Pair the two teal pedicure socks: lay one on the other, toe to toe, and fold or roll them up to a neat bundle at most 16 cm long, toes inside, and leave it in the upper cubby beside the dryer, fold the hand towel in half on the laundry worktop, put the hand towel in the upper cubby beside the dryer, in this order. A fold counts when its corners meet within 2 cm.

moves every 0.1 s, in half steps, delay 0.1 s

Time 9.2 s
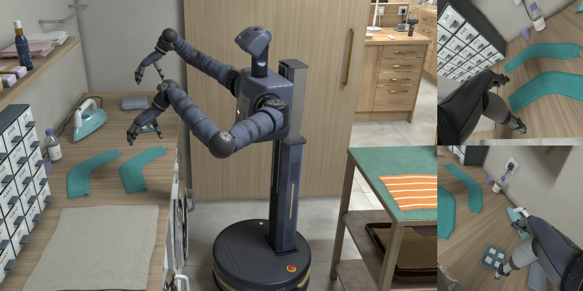C527 R420654716500600500405500469096t515488623i521606624m504606625r487607622l472604602e463645791 L428679612500600500595500531096t515512623i521394624m504394625r487393622l472396602e502662564

hold
B503500494
B511500479
B519499462
R493504505 L491504504 B523499454
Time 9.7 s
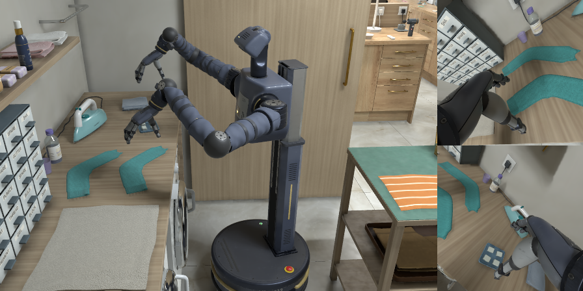C527 R419653720500600500404500473096t515488623i521606624m504606625r487607622l472604602e463645793 L423678616500600500596500527096t515512623i521394624m504394625r487393622l472396602e497662565

B521499460
B513500476
L508494497
R511494493 L513494493
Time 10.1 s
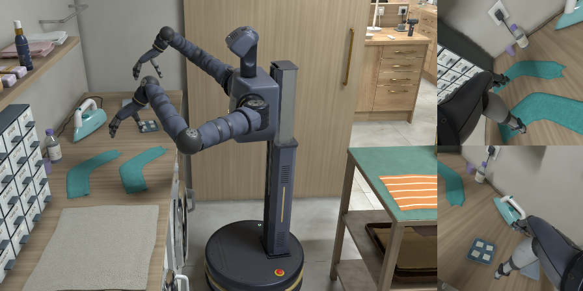C527 R414655733501600500402501483096t515488623i521606624m504606625r487607622l472604602e469646801 L408679629501600500598499517096t515512623i521394624m504394625r487393622l472396602e475662571

hold
hold
hold
hold
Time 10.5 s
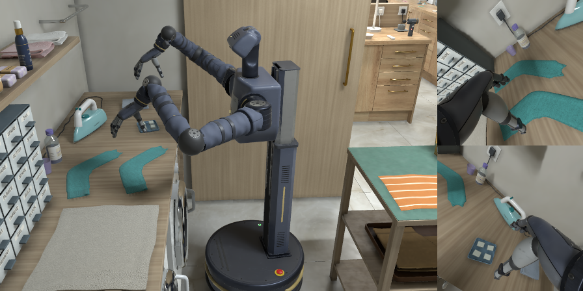C527 R415654732500600500402500482096t515488623i521606624m504606625r487607622l472604602e468645800 L409679628500600500598500518096t515512623i521394624m504394625r487393622l472396602e476662570

L502498498
hold
hold
R498500500
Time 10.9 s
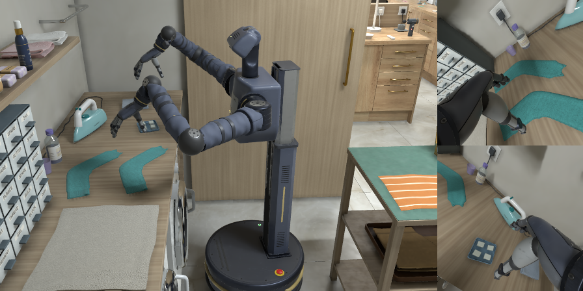C527 R415654732500600500402500482096t515488623i521606624m504606625r487607622l472604602e468646800 L409679627500600500598500518096t515512623i521394624m504394625r487393622l472396602e476662570

R500500500
R502502496496500498500
R505504489492500497500
R506508483487500494500
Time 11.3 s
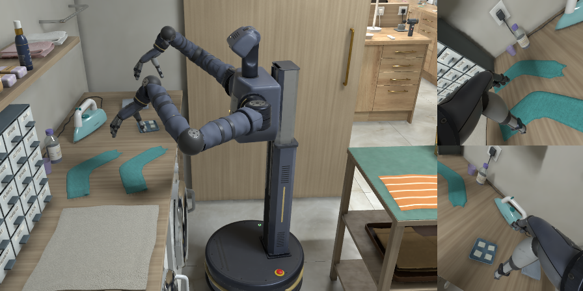C527 R416654731501600498402501482096t515488623i521606624m504606625r487607622l472604602e468646800 L409679628500600500598500518096t515512623i521394624m504394625r487393622l472396602e476662570

R509510475479502490500
R514510467473502485500
R517510460468502482500
R521510454462504478500
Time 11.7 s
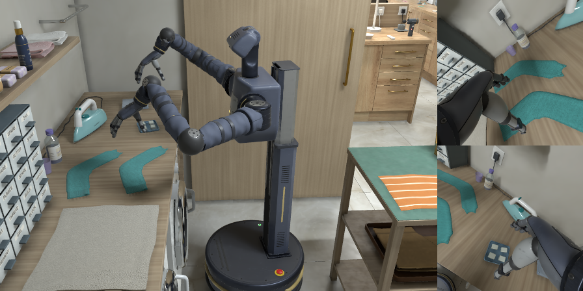C527 R418657724510598481402507483096t515488623i521606624m504606625r487607622l472604602e468647801 L409679628500600500598500518096t515512623i521394624m504394625r487393622l472396602e476662570

R526506448457506471500
R528500445451508467500
R530492443448512460500
R532482445445514454500
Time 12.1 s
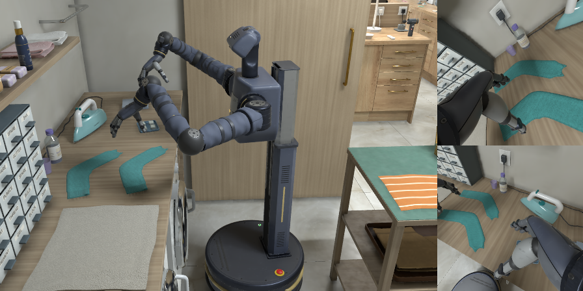C527 R426656709531577445405527483096t515488623i521606624m504606625r487607622l472604602e469652802 L409679628500600500598500518096t515512623i521394624m504394625r487393622l472396602e476662570

R532472447442518445500
R528460451439520437500
R521450458435522431500
R509440469434524420500
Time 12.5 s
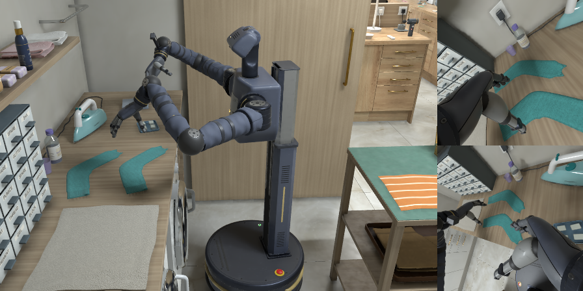C527 R432648698545534417419554478096t515488623i521606624m504606625r487607622l472604602e470656803 L409679628500600500598500518096t515512623i521394624m504394625r487393622l472396602e476662570

R496432477433524410500
R481428488434526402500
R466432496437524395500
R455442503440520391500
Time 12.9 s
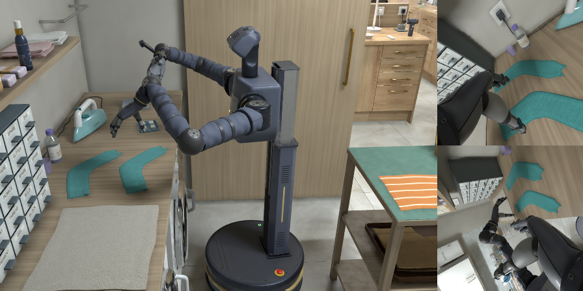C527 R429630694525463411463581455096t515488623i521606624m504606625r487607622l472604602e472661805 L409679628500600500598500518096t515512623i521394624m504394625r487393622l472396602e476662570

R447456504444516389500
R446472500448512390500
R449488492450508390500
R451502487453504392500
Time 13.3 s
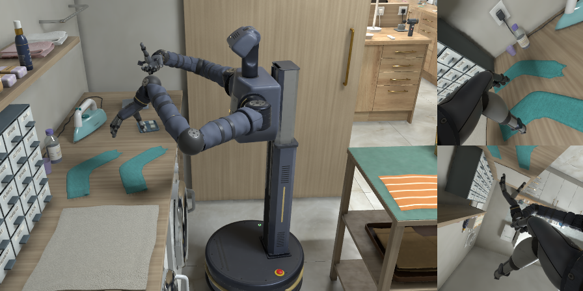C527 R414620695460433438527556422096t515488623i521606624m504606625r487607622l472604602e472664805 L409679628500600500598500518096t515512623i521394624m504394625r487393622l472396602e476662570

R456512479455500396500
R461518472457500399500
R461526468457500399500
R462532466455502398500e465492472
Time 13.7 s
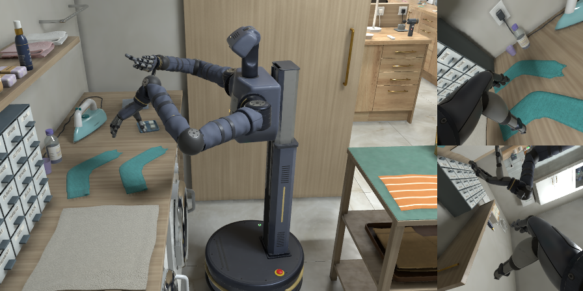C527 R404624691421460455548504412096t515488623i521606624m504606625r487607622l472604602e468664802 L409679628500600500598500518096t515512623i521394624m504394625r487393622l472396602e476662570

R460538465455506400500
R455540471454512404500e460488463
R448546478456520407500e460488461
R447548486457528413500e460488459
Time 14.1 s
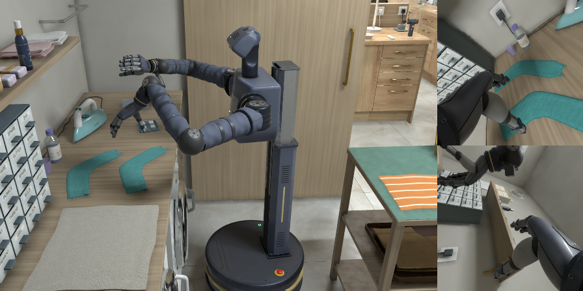C527 R393635684407514465522444420096t515488623i521606624m504606625r487607622l472604602e460662795 L409679628500600500598500518096t515512623i521394624m504394625r487393622l472396602e476662570

R449554492462532421500e462488458 Le500498496
R452558497468536426500e466490458
R460558500471538430500e467490456 Le498498500
R472558503477540437500e471488457
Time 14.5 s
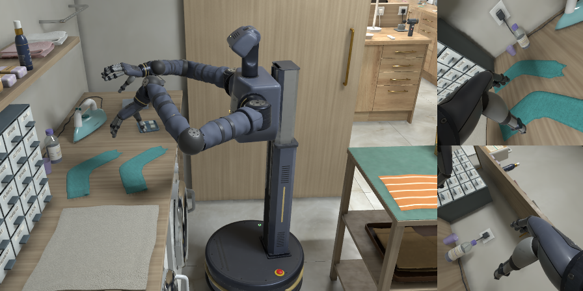C527 R383650683423559477463429440096t515488623i521606624m504606625r487607622l472604602e451660785 L409678628500600500598500518096t515512623i521394624m504394625r487393622l472396602e476662570

R481558504482540442500e473490457
R491554505484540446500e475492457
R501552506487540450500e477488455
R510550505493538453500
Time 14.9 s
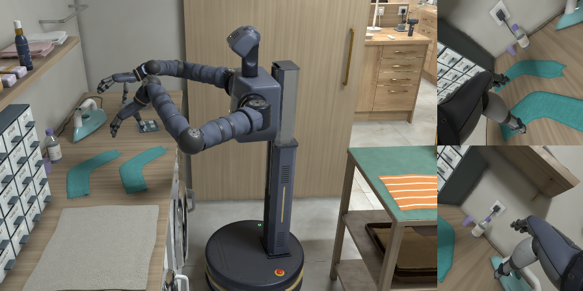C527 R381664684450585486421448468096t515488623i521606624m504606625r487607622l472604602e445658776 L409678628500600500598500518096t515512623i521394624m504394625r487393622l472396602e476661570

R516544504497534457500
R520538504498532464500
R524532505500530468500
R524526505501528470500
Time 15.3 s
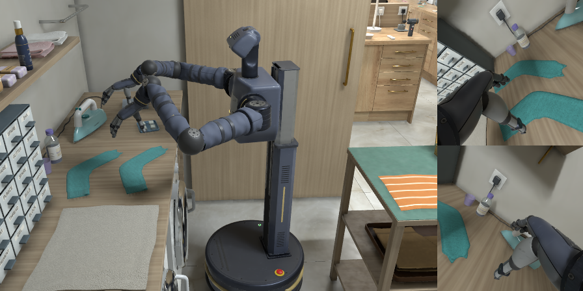C527 R385674686475597493404475492096t515488623i521606624m504606625r487607622l472604602e442657768 L409679627500600500598500518096t515512623i521394624m504394625r487393622l472396602e476662570

R524520505503524474500e491486473
R524516503504520478500
R522514502504518482500
R518512504504514486500
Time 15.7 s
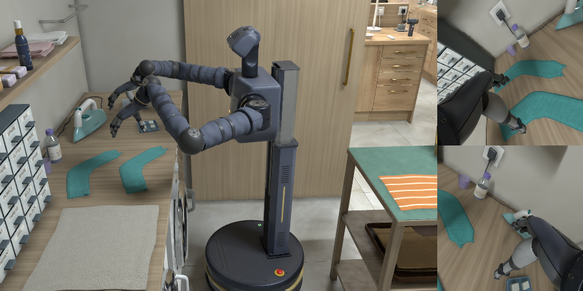C527 R391678687493600497401493510096t515488623i521606624m504606625r487607622l472604602e439655762 L409679628500600500598500518096t515512623i521394624m504394625r487393622l472396602e476662570

R514508504503510490500
R510504501503508492500
R506502501
hold
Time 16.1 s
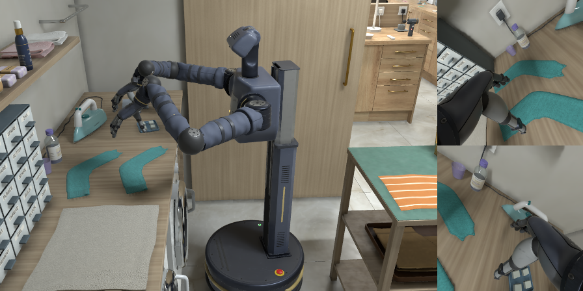C527 R394680687500600500401500517096t515488623i521606624m504606625r487607622l472604602e439655759 L409679628500600500598500518096t515512623i521394624m504394625r487393622l472396602e476662570

hold
hold
R492512485500508500500t500507501i500493501m500492500r500493500l500495503 L478514479500498500500t500493501i500507501m500508500r500508500l500505503
R481524470500514500500t500512501i500488501m500488500r500488500l500491505 L454526457500496500500t500489501i500512501m500512500r500512500l500509505
R476532461500514500500t500513501i500487501m500488500r500488500l501491504 L446534446500496500500t500487501i500513501m500512500r500512500l500509504
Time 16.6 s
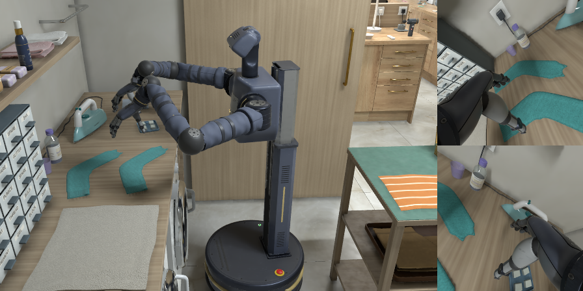C527 R393682686500600500402500521093t515492624i521600625m504601625r488602622l472601604e437655755 L406680625500600500598500519093t515508624i521400625m504399625r488398622l472399604e476663570

R476532461500514500500t500512500i500489500m500488500r500488500l501490504 L446534446500496500500t500488500i500511500m500512500r500512500l501510504
R480530464500516500500t500512500i500489500m500488500r500488500l500492503 L447532450500496500500t500488500i500511500m500512500r500512500l501508503
R480528466500516500500t500512500i500490500m500488500r500488500l500490502 L449530452500496502500t500488500i500510500m500512500r500512500l500510502
R480528466500516500500t500506500i500494500m500493500r500493500 L449530450500496502500t500494500i500506500m500507500r500507500
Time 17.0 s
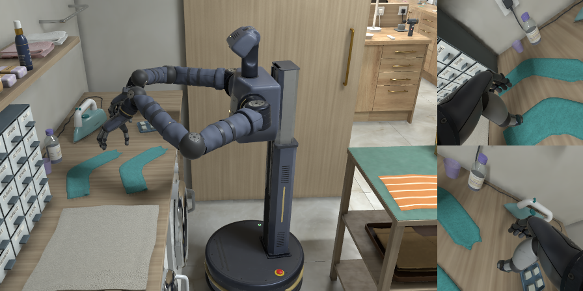C527 R389688678500600500405500531065t515507624i521586626m504587625r488587622l472590609e436657746 L395687614501600500598499521065t515493624i521414626m504413625r488413622l473410609e477666569

R478530463500516502500t500510499i500496499m500498499r500495500l500494500 L447530448500494502500t500490499i500504499m500502499r500505500l500506499
R478530463500514502500t500501500i500497500m500497500r500497500l500499499 L447532450t500499500i500503500m500503500r500503500l500500499
R478528465500514500500t500503500i500496500m500496500r500497500l500497500 L447532450498496500500t500497500i500504500m500504500r500503500l500503500
R480528466500516500500t501513498i500492499m500495499r500498500 L447530450498496500500t501487498i500508499m500505499
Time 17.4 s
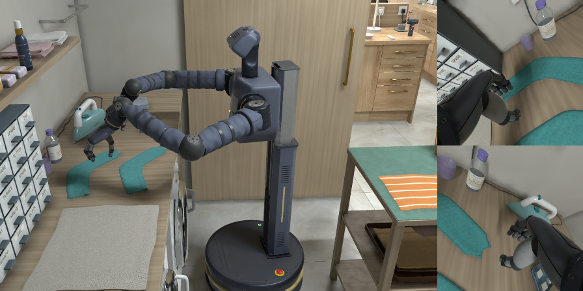C527 R384694670500600500409500542048t515517624i521579625m504580625r488579622l473581609e435660735 L384694603500600501597499524048t515483624i521421625m504420625r488421622l473418609e475668571

R480530466500516502500t500501500i500498500m500498500e504504444 L447528450500496502500t500499500i500502500m500502500
R480530464500514502500l500499500 L447530450500494502500i500499500
R478528463500514500500 L447530450500494502500t499506501
R478530463500516500500i500501500e514500429 L447530452500496502500
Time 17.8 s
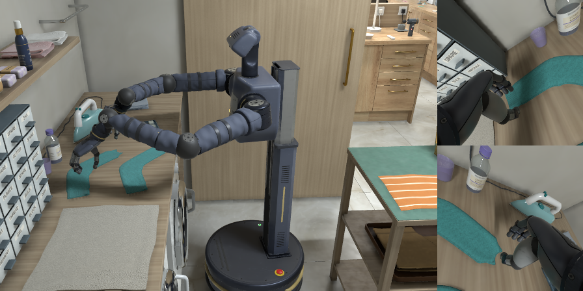C527 R379701662500600500414500552041t515520624i521575625m504576625r488577622l473579610e436661722 L372701592501600500596499528041t515481624i521425625m504424625r488423622l472421609e471669576

R479526468500514502500 L449526454500496502500
R488514481500508502500e513494459 L469516472e482494532
Le493496509
hold
